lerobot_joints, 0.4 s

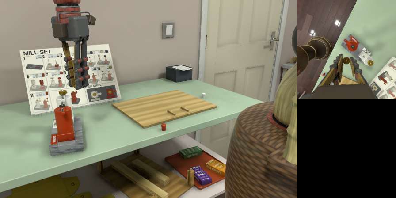R joints -37 13 33 77 0 57 -78, 522 369 1064, 0 -1 -100, 90 43 0, 23. Torso joints 265. Camera -176 615 1253, 77 -55 -33, -59 -81 -2
{"j1.pos": -36.9, "j2.pos": 13.2, "j3.pos": 33.2, "j4.pos": 77.0, "j5.pos": -0.3, "j6.pos": 56.6, "j7.pos": -78.1, "grip.pos": 17, "t1.pos": 265.1}

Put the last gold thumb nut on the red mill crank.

{"j1.pos": -40.2, "j2.pos": 17.1, "j3.pos": 31.8, "j4.pos": 73.1, "j5.pos": -0.3, "j6.pos": 57.9, "j7.pos": -85.3, "grip.pos": 15, "t1.pos": 265.1}
